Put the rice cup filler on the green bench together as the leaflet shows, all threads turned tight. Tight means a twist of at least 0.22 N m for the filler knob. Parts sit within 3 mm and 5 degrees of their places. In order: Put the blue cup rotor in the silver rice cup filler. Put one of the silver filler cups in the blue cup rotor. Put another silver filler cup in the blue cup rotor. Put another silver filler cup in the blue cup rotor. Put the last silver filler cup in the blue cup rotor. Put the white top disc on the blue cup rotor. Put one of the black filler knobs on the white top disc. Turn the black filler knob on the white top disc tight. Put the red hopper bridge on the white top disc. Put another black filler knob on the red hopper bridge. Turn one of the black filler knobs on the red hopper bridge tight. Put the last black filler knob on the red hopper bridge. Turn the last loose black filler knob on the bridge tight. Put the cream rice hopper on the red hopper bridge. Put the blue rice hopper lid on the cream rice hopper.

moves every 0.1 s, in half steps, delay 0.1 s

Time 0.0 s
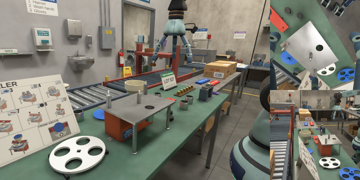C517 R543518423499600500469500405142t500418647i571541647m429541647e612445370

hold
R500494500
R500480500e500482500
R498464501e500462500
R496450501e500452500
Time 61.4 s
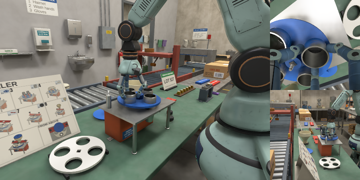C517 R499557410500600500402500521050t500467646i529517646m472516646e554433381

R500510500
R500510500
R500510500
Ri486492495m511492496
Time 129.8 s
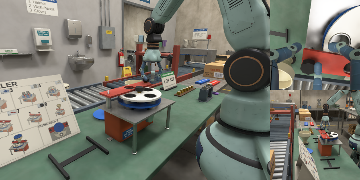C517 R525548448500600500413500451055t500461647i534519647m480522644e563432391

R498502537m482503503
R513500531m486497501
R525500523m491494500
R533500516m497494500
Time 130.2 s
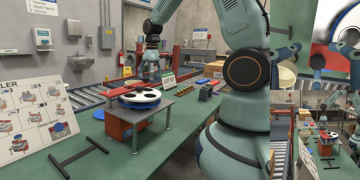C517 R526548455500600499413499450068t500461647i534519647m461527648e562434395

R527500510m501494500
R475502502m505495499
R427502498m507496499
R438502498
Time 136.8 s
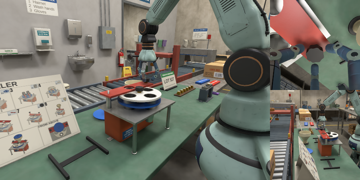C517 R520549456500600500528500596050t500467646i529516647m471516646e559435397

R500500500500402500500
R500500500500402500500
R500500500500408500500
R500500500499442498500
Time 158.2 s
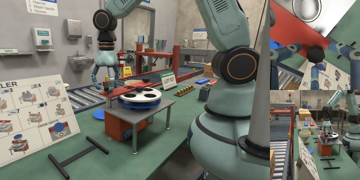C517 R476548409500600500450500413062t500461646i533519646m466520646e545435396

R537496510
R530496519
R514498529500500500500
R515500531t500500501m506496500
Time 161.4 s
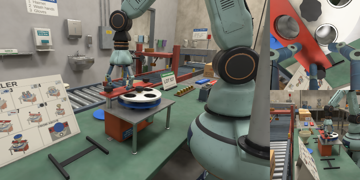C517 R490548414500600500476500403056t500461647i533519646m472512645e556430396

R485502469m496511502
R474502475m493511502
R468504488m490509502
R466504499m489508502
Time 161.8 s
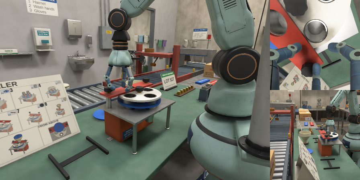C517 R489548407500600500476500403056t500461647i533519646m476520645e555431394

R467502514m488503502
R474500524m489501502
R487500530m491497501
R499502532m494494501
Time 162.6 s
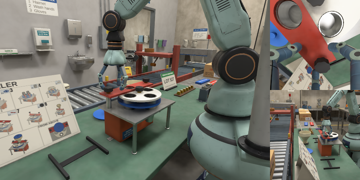C517 R484548415500600499477499403069t500461647i533519646m456525648e551432397

R533500486m513493498
R528502476m514495498
R514502468m513500499
R500502464m508505500
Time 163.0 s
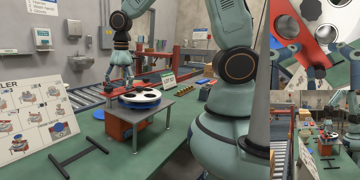C517 R490548414499600500476500403061t500461647i533519646m463510645e556430396

R486502467m504508501
R476502474m499511502
R468504486m494512503
R463504498m490513504
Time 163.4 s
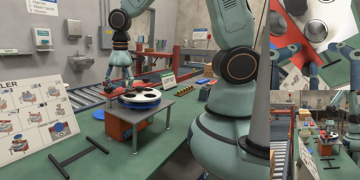C517 R489548408500600500476500403052t500461647i533519646m478511643e555431394

R466504512m485511505
R472502524m481507504
R484502533m482501503
R497502535m487495501
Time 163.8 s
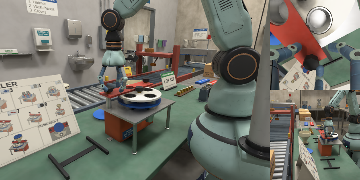C517 R483548409500600500477500403063t500461647i533519646m472530646e550433395

R513502531m494493501
R523500524m500491500
R530500513m505491500
R534502501m509490499
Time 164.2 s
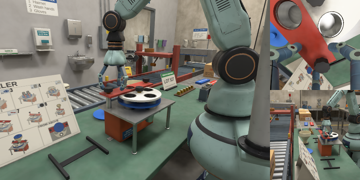C517 R484548415500600499476499403071t500461647i533519646m454528648e551432397

R531500487m514492498
R526500476m516493498
R513500466m518500498
R501502461m513506500
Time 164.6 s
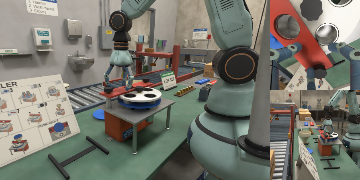C517 R490548414499600500475500403063t500461647i533519646m460510646e556431396

R486504467m507510501
R476504474m500511502
R469504485m495511503
R465504497m490510503
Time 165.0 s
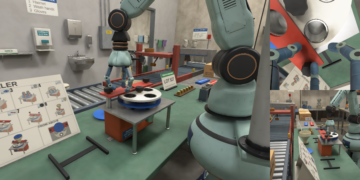C517 R489548408500600500476500403052t500461647i533519646m478513643e555431394

R466502512m486509504
R472502524m483505504
R484502533m483500503
R498502537m486494502
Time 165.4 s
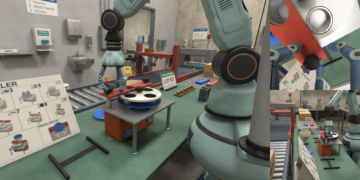C517 R483548409500600500477500403062t500461647i533519646m473530646e550433395

R509500539m491489501
R512500530m499489500
R483502487m504490499
R451502445m505493499
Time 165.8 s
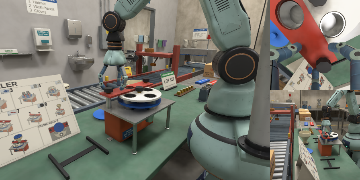C517 R484548416500600499476499403068t500461647i533519646m458524648e550433398

R458502451m506498499
Rm505500499
Rm504501500
hold
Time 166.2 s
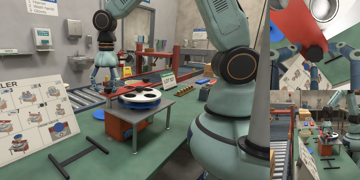C517 R476549408500600500476500403062t500461647i533519646m464519647e545435396

hold
hold
R499500498
hold
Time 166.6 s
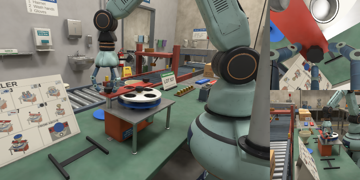C517 R477549409500600500476500403061t500461647i533519646m466519647e546435396

hold
hold
R501502502t500513500i490494501m511494500
hold
R501502502t500513499i490494500m511494499
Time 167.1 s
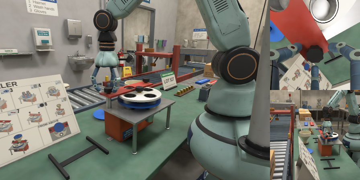C517 R477549408500600500476500403058t500464647i532519647m467518647e546435396

Rt500512499i488493499m512494499
Rt500506500i494497500m505497500
Rt500499500i499500500m501499500
Rt500508496i489494494m511494495
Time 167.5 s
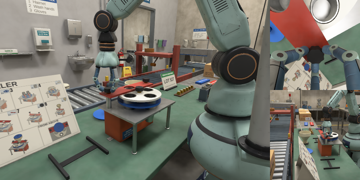C517 R477549409500600500476500403033t500477647i522513648m478513647e546435396

R500502500500508500500t500517491i478487487m522487487
R500500500500544500500t500524487i470483480m529483481
R500498500500584500500t500523488i471485482
R500498500500604500500t500522489m526482482
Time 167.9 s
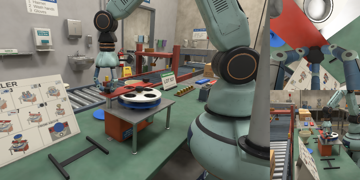C517 R477549409500600500455500411029t500478646i522509646m481513646e545435396

R500498500500608500500i469489482m524481483
R500498500500610500500i467491482m523479483
R500498500500606500500i466494482m521476483
R499498498500578500500i464497482m518473484
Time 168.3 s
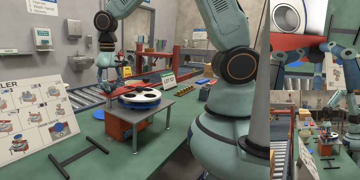C517 R477549409500600500405500470030t500479645i525503645m486518645e545435396

R500500500500492500500i463500482m516470483
Ri462501482m515468483
hold
hold
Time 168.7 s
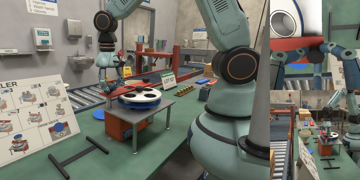C517 R477549409500600500403500474030t500479646i523506646m484517645e545435396

Rt501521489i464499482m518469482
Rt501518491i467500485m513473487
Rt501512496i474504491m509474491
Rt501481505i500513503m489493503
Rt500442500i546533501m447520501
Rt500423487i570538488m432535490
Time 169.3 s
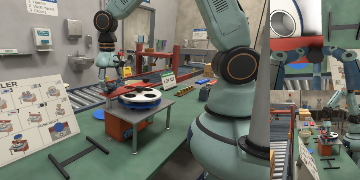C517 R476549409500600500403500474031t500476647i519514646m482515646e545435396

Rt500438482i563531485m440538484
Rt500466483i536517483m466523483
Rt500484488i519509486m480512485
hold
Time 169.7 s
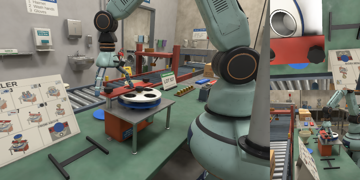C517 R477549409500600500403500475142t500401635i585550637m415549637e545435396

Rt500494494
Rt500498497
Rt500503502i497499501m503498502
R500488500t500512510i489494508m512493509
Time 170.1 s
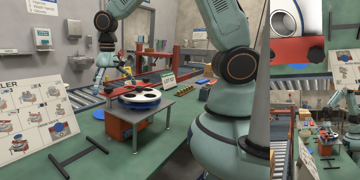C517 R477549409500600500403500475142t500391627i595555629m405555629e545435396

R501474504i489494508
R507464525t500505504i498499501m502499501
R514458552500498500500t500506502i490494505m509495505
R520464576t500502501i495497503m505498503
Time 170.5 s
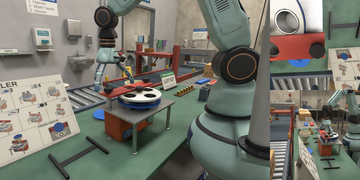C517 R477545411500600500403500475142t500402636i586550636m415549636e548434396

R526474593500498500500t500510506i484491509m516491509
R527486603t500517508i476486510m525486510
R527494603502498499500t500522509i470483510m530482510
R525500603502496499500t500501502i505503499m495503499
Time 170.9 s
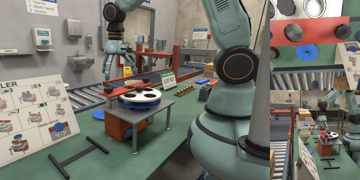C517 R483539430500600499404499474142t500411641i572542643m428542643e552433401

R527504603t500486495i520512492m480512492
R527508603502498499500t500483493m476514490
R527512603502498499500
R527518603502496499500
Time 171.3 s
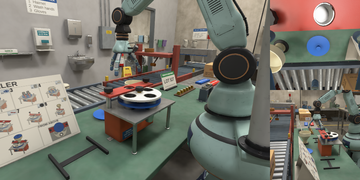C517 R489539452500600499404499471142t500408641i578545641m422545642e551435409

R527520601
R527524601502498499500
R526526599502498499500
R526532599502496499500
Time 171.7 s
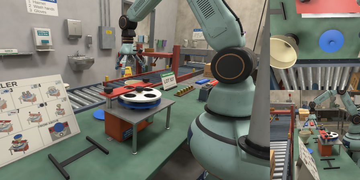C517 R495543475500600499405500469142t500405638i582548639m418548639e549440420

R526536599
R525542595502498499500
R523544590503498501500
R520546576503498501500
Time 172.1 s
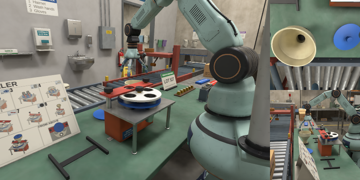C517 R501551496500600499406500467142t500405638i582548639m418548638e546449434

R515544561
R509538539
R505530521
R501518510
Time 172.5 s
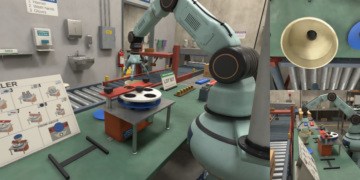C517 R505560510500600499406500466142t500405638i582548639m418548638e545458444

hold
hold
R499500498500498500500
hold
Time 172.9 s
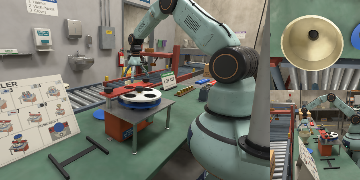C517 R505562511500600500406500466142t500405638i582548639m418548638e545459445

hold
R503506503
R506514506
R506522506
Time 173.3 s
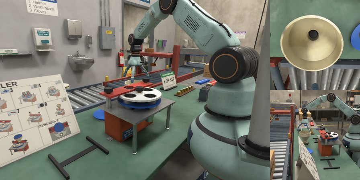C517 R505563511500600500406500466142t500405638i582548639m418548638e545459445

R506526504
R503526503
R500524500
R500518500
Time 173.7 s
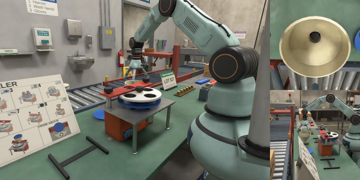C517 R506568512500600500406500466142t500405638i582548639m418548638e544462447

R500512500
R500506500
hold
hold
